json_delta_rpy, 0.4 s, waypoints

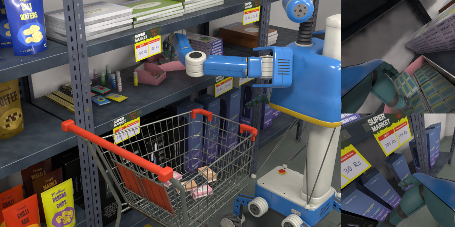R 376 -64 655, 56 66 -50, 60 -74 -31, 96, tips 15 -12 123, 21 106 124, 4 106 125. L 783 151 918, 30 -12 -95, -87 38 -32, 61, tips 15 -7 125, 21 -83 126, 4 -82 125. Base. Camera -963 1872 1728, 64 -63 -43, -71 -71 -1

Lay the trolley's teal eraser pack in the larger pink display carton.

{"right": {"position": {"x": -0.1, "y": -0.1, "z": -0.3}}, "left": {"position": {"x": 7.2, "y": -3.7, "z": -27.4}, "rotation": {"roll": 5.8, "pitch": 13.7, "yaw": 0.6}, "grip": 0.48, "thumb": {"thumb_x": 0.4, "thumb_y": -16.0, "thumb_z": -1.0}, "index": {"index_x": -0.3, "index_y": 9.5, "index_z": -0.8}, "middle": {"middle_x": 0.1, "middle_y": 5.0, "middle_z": -0.8}}, "base": {"forward": 0.0, "left": 0.2, "turn_left": 0.0}}
